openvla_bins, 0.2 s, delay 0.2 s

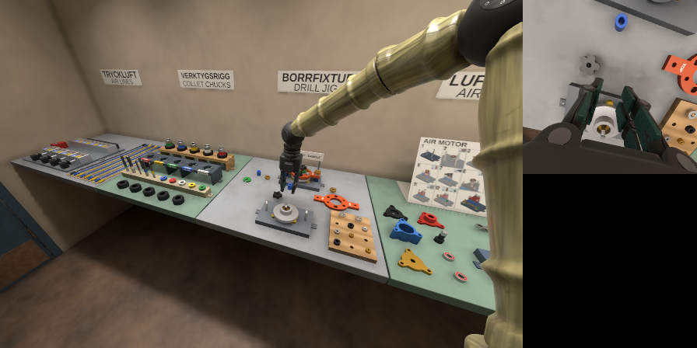R 117 52 763, 0 86 50, 94 17 -30, 34. Base. Head -2 31. Camera 536, 0 -86 -51

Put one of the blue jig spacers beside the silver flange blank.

135 120 162 128 128 128 78 128 128 128 128 128
